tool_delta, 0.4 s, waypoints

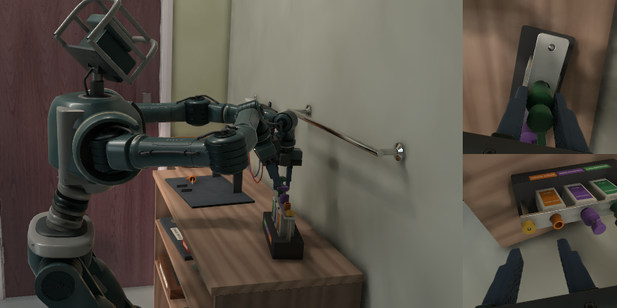R 144 444 1520, 39 90 19, -20 -12 97, 40. L 183 522 1699, 0 100 1, 100 0 6, 27. Base. Camera 689, 1 24 97, 100 -5 0

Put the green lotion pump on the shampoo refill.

R500500500 L500500506500500500495 B500500500
